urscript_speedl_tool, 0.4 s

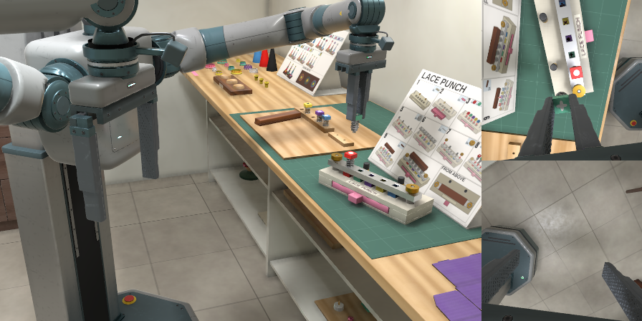R -162 310 634, 0 100 0, -35 0 -94, 128. L 295 390 1231, -1 100 1, -83 0 -55, 23. Base. Camera 1382, 0 39 92, 100 0 0

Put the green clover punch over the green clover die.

speedl(in_tool([0.000, 0.002, 0.001, 0.00, 0.00, 0.00]), a=5) # right
rq_move(0) # right
speedl(in_tool([0.116, 0.061, 0.118, 0.00, 0.00, -0.09]), a=5) # left
rq_move(255) # left
set_base([0.000, 0.000, 0.000])
